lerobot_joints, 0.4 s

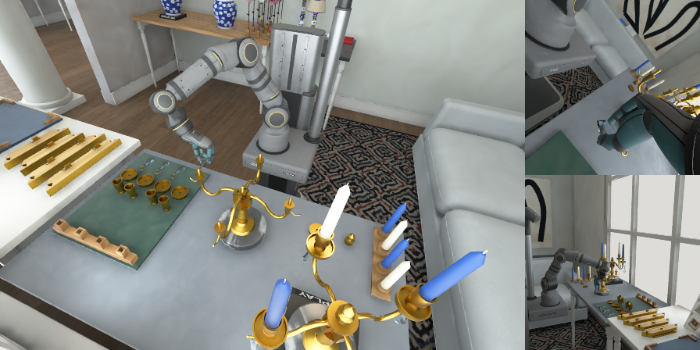R joints 69 24 43 92 14 88 -125, 388 -158 109, 3 -1 -100, -9 100 -1, 12, tips 13 22 105, 13 57 106, 5 37 56. Torso joints 393. Base. Camera 916 200 656, -69 -20 -70, -34 94 7
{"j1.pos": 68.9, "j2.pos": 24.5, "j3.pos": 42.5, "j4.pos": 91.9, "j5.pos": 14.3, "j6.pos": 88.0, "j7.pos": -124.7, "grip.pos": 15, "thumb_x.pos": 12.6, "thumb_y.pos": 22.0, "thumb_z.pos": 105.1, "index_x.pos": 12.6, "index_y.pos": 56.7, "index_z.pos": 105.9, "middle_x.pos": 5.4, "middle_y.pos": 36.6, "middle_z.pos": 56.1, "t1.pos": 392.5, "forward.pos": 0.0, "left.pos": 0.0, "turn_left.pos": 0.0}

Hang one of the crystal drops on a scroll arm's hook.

{"j1.pos": 71.2, "j2.pos": 3.0, "j3.pos": 48.4, "j4.pos": 102.1, "j5.pos": 30.9, "j6.pos": 90.8, "j7.pos": -122.6, "grip.pos": 0, "thumb_x.pos": 13.5, "thumb_y.pos": 30.5, "thumb_z.pos": 102.9, "index_x.pos": 13.7, "index_y.pos": 48.1, "index_z.pos": 103.7, "middle_x.pos": 5.4, "middle_y.pos": 36.6, "middle_z.pos": 55.5, "t1.pos": 392.5, "forward.pos": 0.0, "left.pos": 0.2, "turn_left.pos": 0.0}
